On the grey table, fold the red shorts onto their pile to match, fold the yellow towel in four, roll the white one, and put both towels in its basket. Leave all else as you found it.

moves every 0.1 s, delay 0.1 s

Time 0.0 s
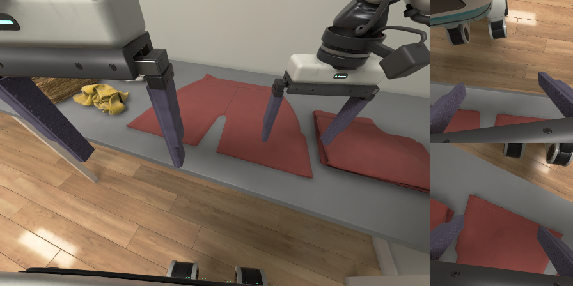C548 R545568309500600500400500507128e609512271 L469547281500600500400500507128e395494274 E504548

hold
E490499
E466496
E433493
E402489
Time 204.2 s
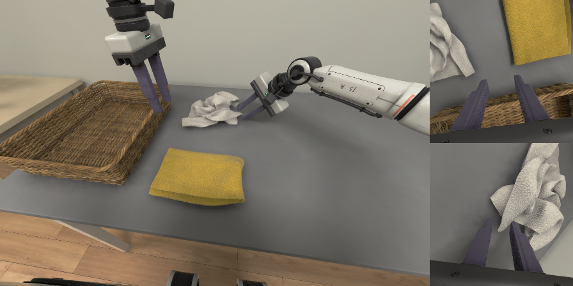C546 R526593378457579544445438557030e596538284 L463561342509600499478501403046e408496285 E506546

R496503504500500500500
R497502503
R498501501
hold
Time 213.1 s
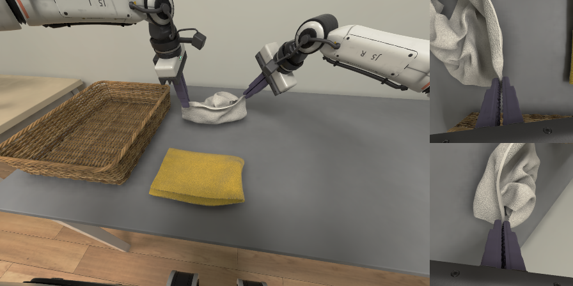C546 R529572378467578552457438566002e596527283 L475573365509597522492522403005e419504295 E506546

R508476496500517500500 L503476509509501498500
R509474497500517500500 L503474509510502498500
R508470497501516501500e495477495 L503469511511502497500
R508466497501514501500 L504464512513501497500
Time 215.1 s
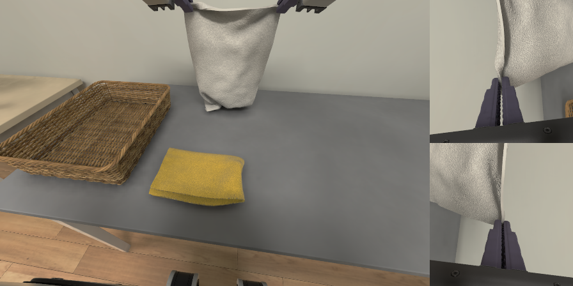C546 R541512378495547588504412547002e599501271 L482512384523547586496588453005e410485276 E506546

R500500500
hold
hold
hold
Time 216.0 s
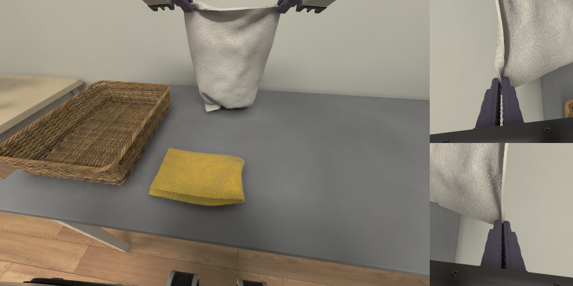C546 R541512378495547588504412547002e599501270 L482512384523547585496588453005e410485276 E506546

R500483500e500483500 L500483500e500482500
R500479500e500479500 L500479500e500479500
R500474500e499477500 L500474500e501478500
R500473500e498477500 L500473500e501478500
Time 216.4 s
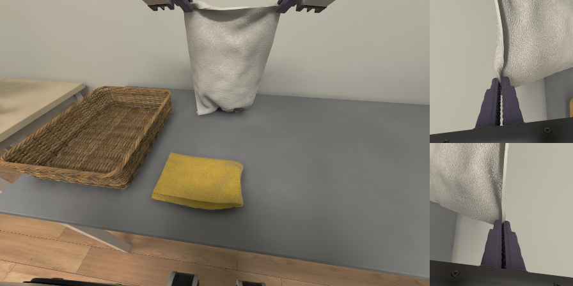C546 R541512378495547588504412547002e599500270 L482512384523547586496588453005e410485276 E506546

R500477500e499479500 L500477500e500479500
R500480500e500480500 L500480500e500480500
R500480500e500480500 L500480500e500480500
R500480500e501481500 L500481500e500480500
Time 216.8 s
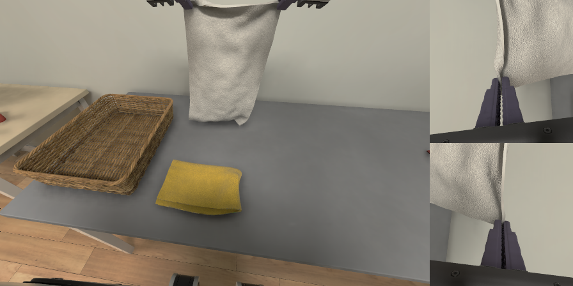C546 R541510378495547588504412547002e598500270 L482510384523547585496588453005e411484276 E506546

R500480500e501481500 L500480500e500480500
R500481500e500480500 L500480500e500480500
R500480500e500480500 L500480500e500480500
R500480499e500480500 L500481500e500480500
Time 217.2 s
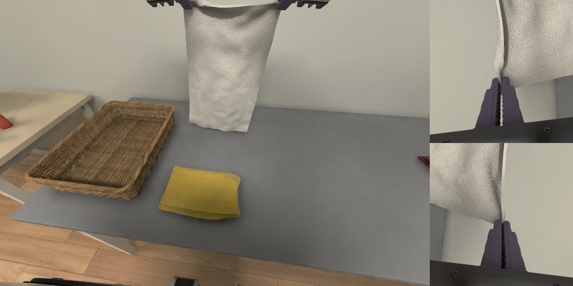C546 R541511378495547588504412547002e599500270 L482510384523547585496588453005e411484276 E506546

R500480500e500480500 L500480500e500480500
R500481500e500480500 L500480500e500480500
R500481500e500481500 L500480500e500480500
R500480500e500481500 L500481500e500481500
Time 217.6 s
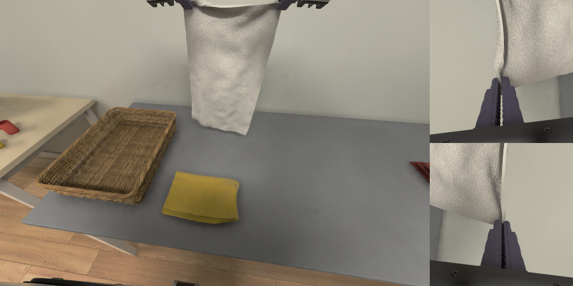C546 R541511378495547588504412547002e599500270 L482510384523547585496588453005e411484276 E506546

R501483500e501482500 L500483500e499481500
R500488500e502483500 L500487500e499482501
R500494500 Le499489500
L500499500
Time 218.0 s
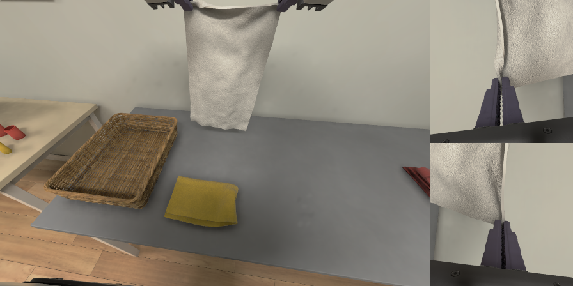C546 R541512378495547588504412547002e599500270 L482512384523547586496588453005e411485276 E506546

hold
hold
hold
hold
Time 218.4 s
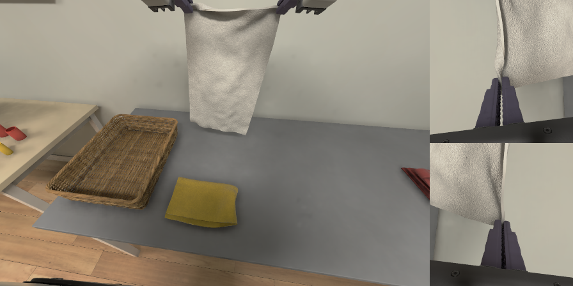C546 R541512378495547588504412547002e599500270 L482512384523547585496588453005e410484276 E506546

hold
hold
hold
hold
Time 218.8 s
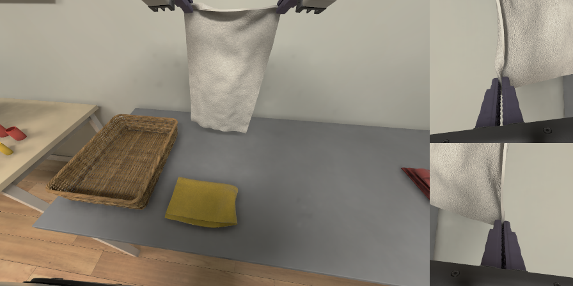C546 R541512378495547588504412547002e599500270 L482512384523547585496588453005e410484276 E506546

hold
hold
hold
hold
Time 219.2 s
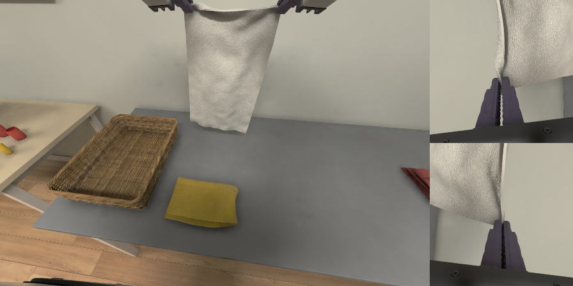C546 R541512378495547588504412547002e599500270 L482512384523547585496588453005e410484276 E506546

hold
hold
hold
hold
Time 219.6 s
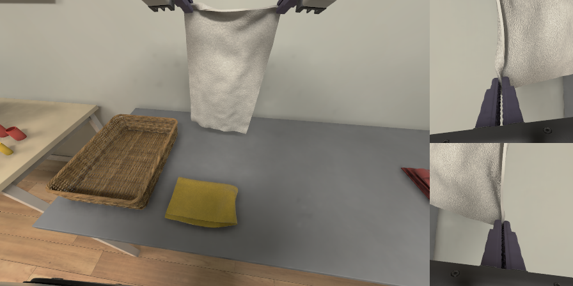C546 R541512378495547588504412547002e599500270 L482512384523547585496588453005e410484276 E506546

hold
hold
hold
hold
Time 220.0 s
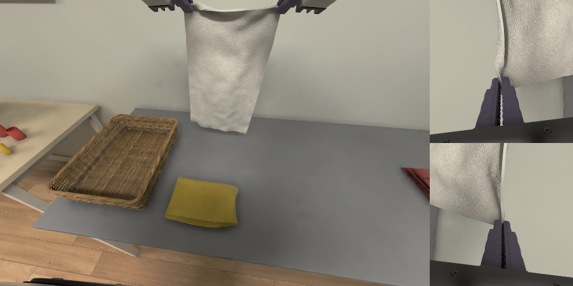C546 R541512378495547588504412547002e599500270 L482512384523547585496588453005e410484276 E506546

hold
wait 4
B500500499
B500500494
B500500482
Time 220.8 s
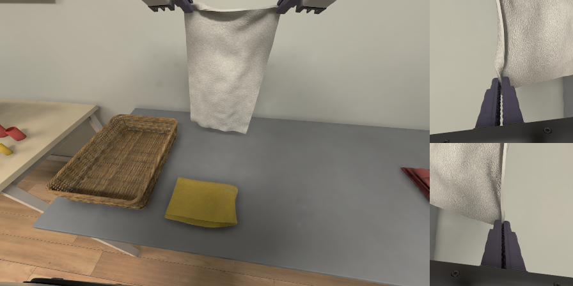C546 R541512378495547588504412547002e599500270 L482512384523547585496588453005e410484276 E506546

B500500469
R503500500500500501500 L502500500 B500500456
L502500500 B500500446
L502500500 B500500438
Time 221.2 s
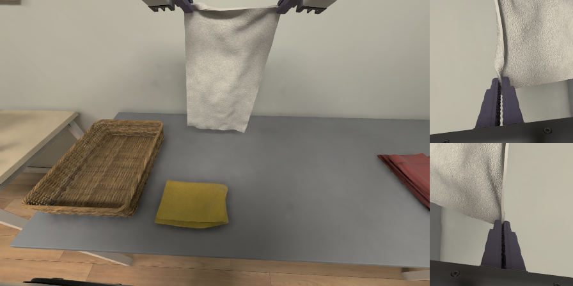C546 R542512378495547588505412547002e598500272 L482512384523547585496588453005e409484274 E506546

R501499499 B500500432
B500500428
R501499499500501500500 L501499499 B500500428
R500500500 B500500430
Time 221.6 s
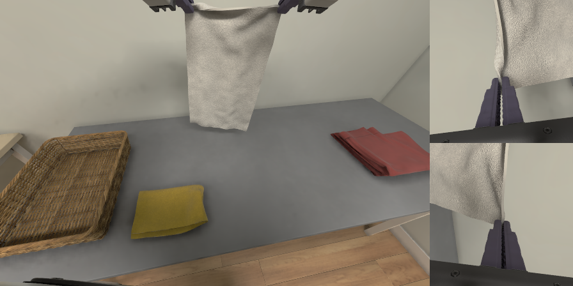C546 R542512378495547588505412547002e598501273 L482512384522547585496588453005e409484274 E506546

B500500435
B500500442
L499500500 B500500451
R499500500 B500500462
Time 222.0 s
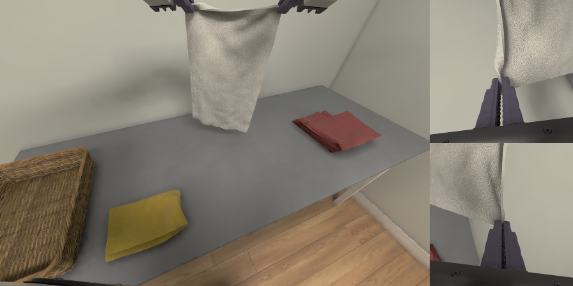C546 R542512378495547588505412547002e598500272 L482512384522547586496588453005e410484275 E506546

L498500500 B500500474
R498500500 B500500488
R497500500 L498500500
hold
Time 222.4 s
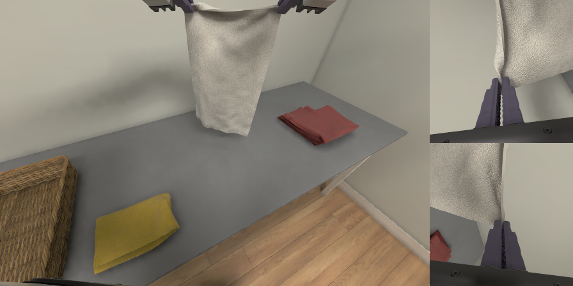C546 R541512378495547588505412547002e599500270 L482512384522547586496588453005e411484276 E506546

hold
hold
hold
hold
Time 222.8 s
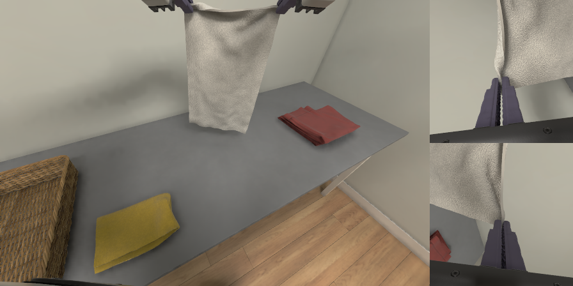C546 R541512378495547588505412547002e599500270 L482512384523547586496588453005e410484276 E506546

hold
hold
hold
hold
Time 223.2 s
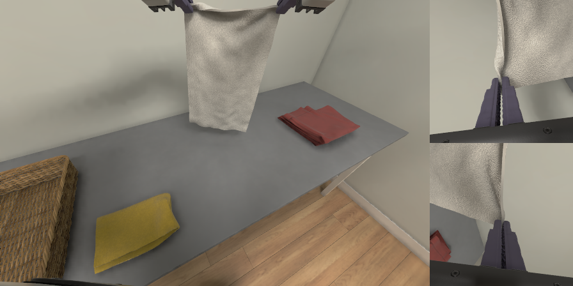C546 R541512378495547588505412547002e599500270 L482512384523547586496588453005e410485276 E506546

hold
hold
hold
hold
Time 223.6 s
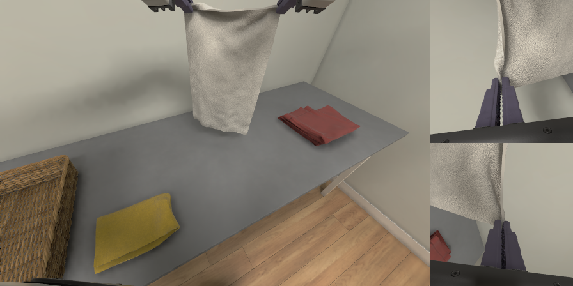C546 R541512378495547588505412547002e599500270 L482512384523547586496588453005e410485276 E506546

R500500505502500500500 L500500505502500500500
R501500511503500500500 L500500511504500500500
R502501518505500500500 L501501518505500500500
R503502523507500500500 L501502522506500500500
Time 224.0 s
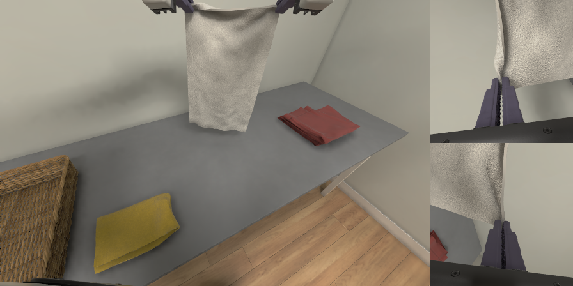C546 R542512382495543590504410543002e598502272 L482512389523542588496590457005e412486278 E506546

R504503527508500500500 L501503526508500499500e503514515
R504503529509500499500 L502503529509500499500e503518518
R503504530510500499500 L501505530509500499500
R504506530510500500500 L503505530509500499500
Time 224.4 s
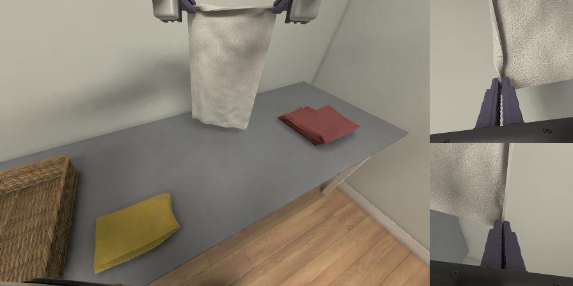C546 R543514393496533594503406533002e597505275 L483514399523533592497594467005e413491284 E506546

R505506529509499499500 L503506529509500499500
R505507528508499499500 L504507528509500500500
R506507528508500500500 L504507528508500500500
R506508528508500500500 L505508528507500499500
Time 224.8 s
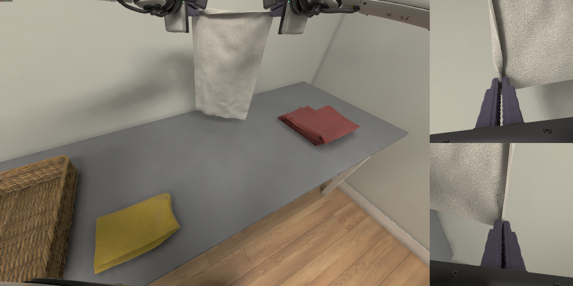C546 R545517406495521598502402521002e593512280 L484517412523521595497598479005e418498291 E506546

R506509528508500499500 L505509528507500499500
R506510527507500499500 L506510527508500499500
R506513524507501500500 L505514525507500499500
R505517519505501500500 L504517519505500499500
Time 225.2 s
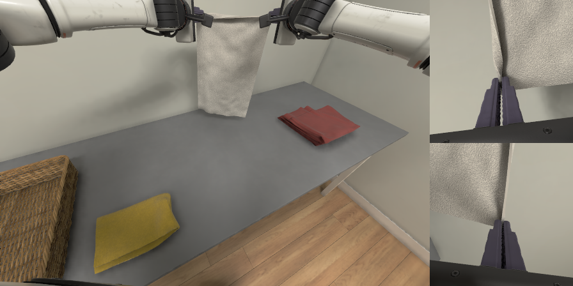C546 R548521419496511599501401511002e588520285 L487522425523511597499599489005e425509299 E506546

R502521504501500500500 L502520503501500500500
R500521487497500500500 L499521487497500500500e488500498
R498520477495500500500e519496491 L497520478495500501500
R497520476493500501500e518494490 L497520476493500501500
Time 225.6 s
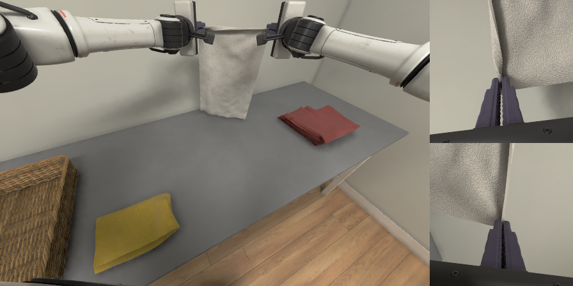C546 R548531418496511599501401512002e588526287 L487531424524511597499599489005e425515301 E506546

R498522477492500501500 L497523477492500501500
R498523476491500501500 L498522477491500501500
R498522476491500501500 L498522475491500501500
R498521476491500500500 L497520475491500501500
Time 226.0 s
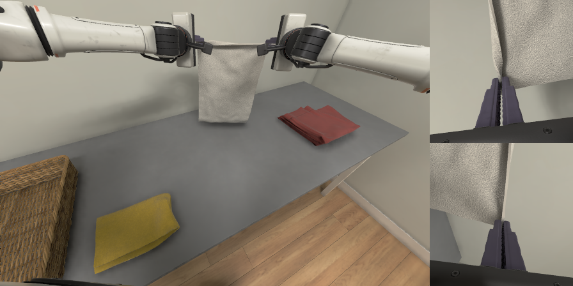C546 R547540407496523597503403523002e596525283 L486540413523523594497597477005e418512298 E506546

R498521476491500500500 L497522476491500501500
R498522476491500501500 L498522477492500501500
R498523476491500501500 L498523477492500501500e493493494
R497523477492500501500 L498522476492500501500
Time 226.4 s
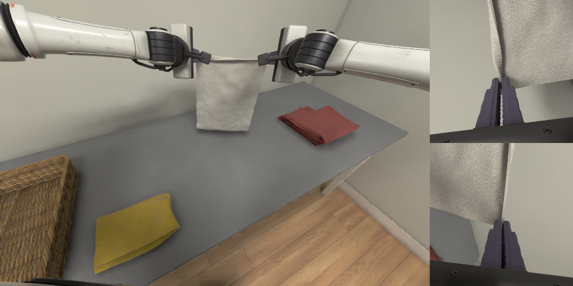C546 R546550396495535593504407535002e601524279 L485550403523535591496593465005e413510295 E506546

R497522477492500501500e507496494 L498521476492500500500
R498522477492500501500 L497523477492500501500
R498522477493500500500 L497523477493500501500
R498523477493500501500 L498522477493499501500
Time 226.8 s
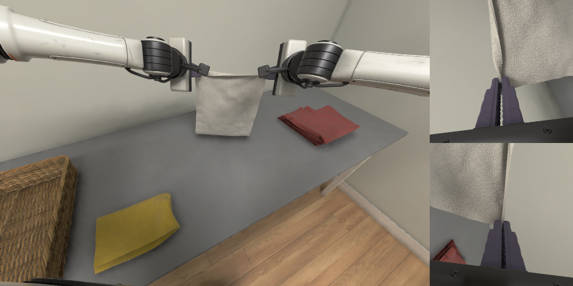C546 R545560386495545589505411546002e605523277 L484560392523546586495589454005e410508293 E506546

R498523477493500501500 L498522477493500501500
R497523477492500501500 L498522477493500501500e495498497
R498523477492500500500 L498523477492500500500e497499498
R498523477492500500500 L498523477492500501500e497500498
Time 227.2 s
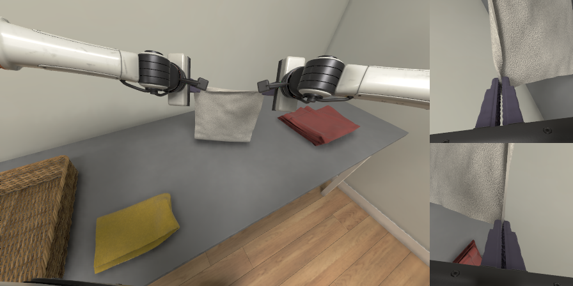C546 R544570376494554584506416555002e608525275 L483570381522554581494584445005e407508292 E506546

R498524477492500501500 L497524477492500501500e497501499
R498523477492500501500 L498523477492500501500e497501499
R498523477492500501500 L498523477492500501500e498501499
R497523477492500501500 L497524477492500501500
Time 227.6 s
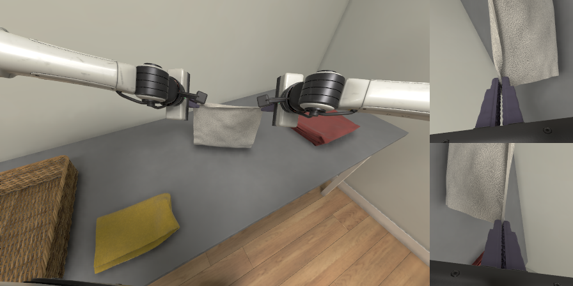C546 R543580365493563577506423564002e610526273 L482580371521564574493576436005e405508291 E506546

R497523477491500501500 L497523477492500501500
R498523477491500500500 L498523477492500501500e496509502
R498524477491500500500 L498523477491500501500e493513502
R498524477491500501500 L498524477491500501500
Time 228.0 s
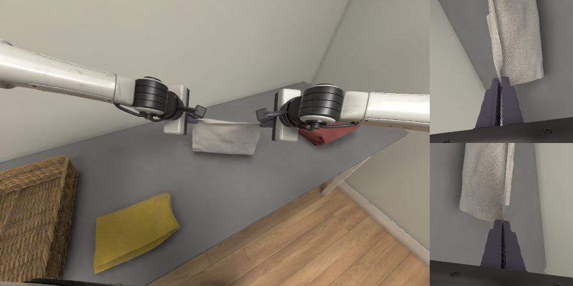C546 R542590355493572569507432573002e611528272 L481590361520573566492568427005e403511292 E506546

R498524477491500501500 L498524477491500501500
R498523477491500501500 L498523477491500501500
R497523477490500501500e499501501 L497523477490500501500
R497523477490500501500 L497524477490500501500
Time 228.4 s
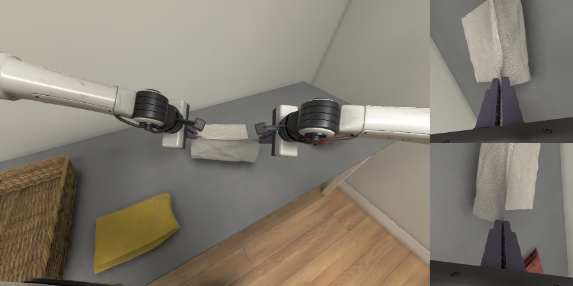C546 R541601345491581558508443581002e612531272 L480601351519581555491557419005e402515292 E506546

R497523477490500501500 L498524476490500501500
R498524476489500501500 L498524476489500501500
R498524476488500501500 L498524477489500501500e503504503
R498524476488500501500 L498523477489500501500
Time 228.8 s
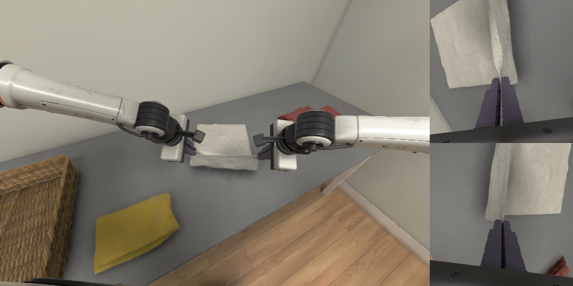C546 R540612334490589545509456589002e612533272 L479612340518589542491544410005e402518293 E506546

R498524476488500501500 L498523476488500501500
R498524476487500501500 L498524476487500501500
R498522478487500501500 L498522478487500501500
R498520480488500501500 L498520480488500501500
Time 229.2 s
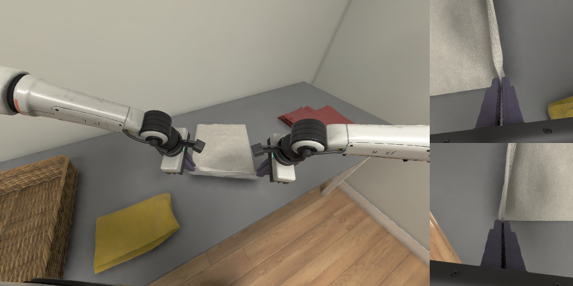C546 R539622323489596527510474596002e612536273 L478622330516596525490526404005e403521295 E506546

R498517482490500501500 L498517482490500501500
R499515485492500501500 L498514485491500501500
R499511489493500501500 L499511488493500501500
R499508492495500501500 L499508492495500501500
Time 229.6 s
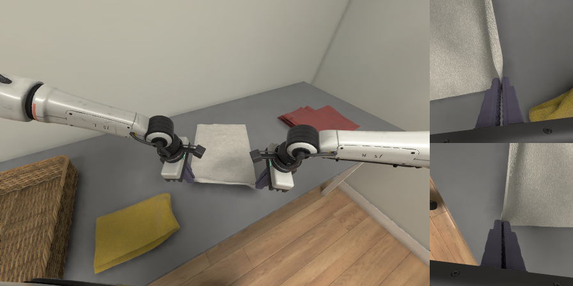C546 R538629316487598513510488599002e610540274 L477629322515598510490512401005e404525297 E506546

L499504496
R500501499499500500500
hold
hold
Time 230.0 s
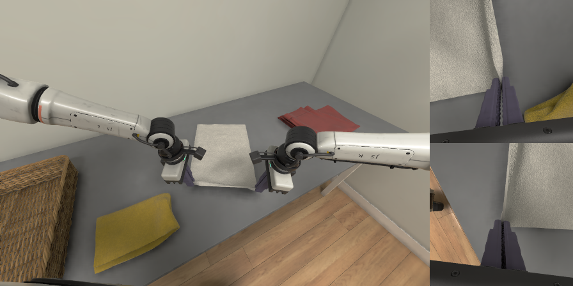C546 R538631315487599510510491599002e610541274 L477631321514599507490509401005e405526297 E506546

hold
hold
R499500500
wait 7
R500499500e500498500 Le500499499
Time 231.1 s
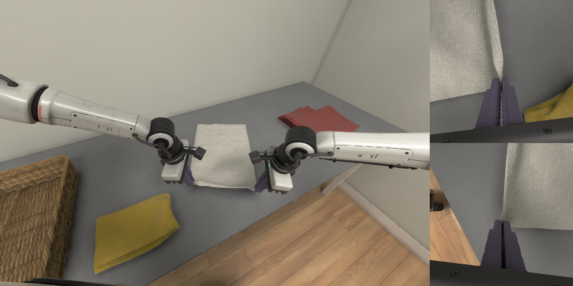C546 R538631315487599510510491599002e610541274 L477631321514599507490509401005e405526297 E506546

Re500500500 L500499500e499501498
Re501504499 Le498504497
Re501506499 Le497505497
Re502507498 Le497507497
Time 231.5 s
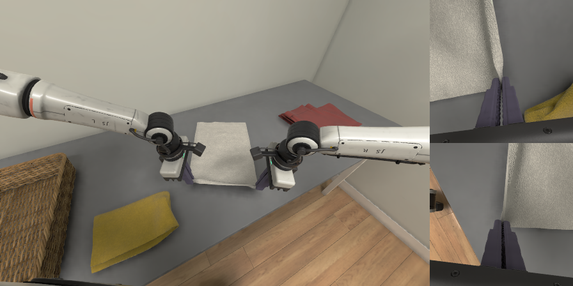C546 R538626315487599510510491599002e610537274 L477626321514599507490509401005e405523296 E506546

Re502508498 Le496507497
Re502509498 Le496508496
Re501510498 Le496509495
Re502511498 Le496511495
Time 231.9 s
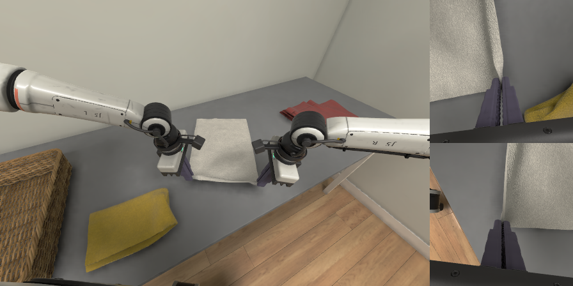C546 R538620315487599510510491599002e611534273 L477620321515599507490509401005e403519295 E506546

Re501510498 Le496511495
Re501511498 Le497511495
Re501512498 Le497512495
Re501512498 Le497512495
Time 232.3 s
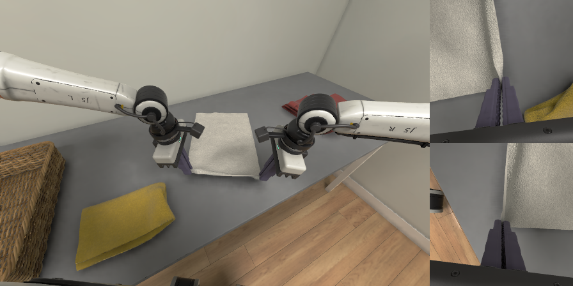C546 R538610315487599510510491599002e612530272 L477610321515599507490509401005e402515293 E506546

Re500512498 Le497512495
Re500512498 Le497513495
Re500511498 Le498512495
Re500510498 Le498511496
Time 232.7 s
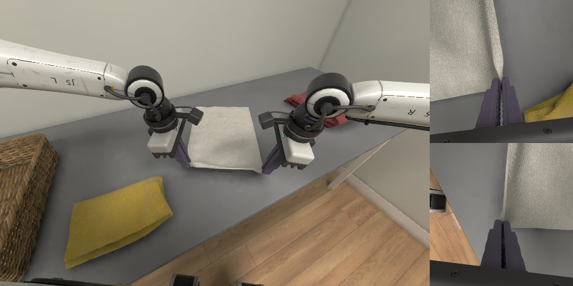C546 R538601315487599510510491599002e612526271 L477601321515599507490509401005e400511290 E506546

Re500509499 Le498510497
Re500508499 L500501500e499509497
R500501500e499508499 Le499508497
Re499507499 Le499507498
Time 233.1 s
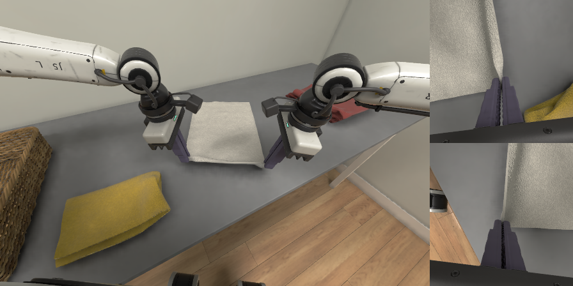C546 R538594315487599510510491599002e612523270 L477594321515599507490509401005e399509289 E506546

hold
Re500503500 Le500503499
hold
hold
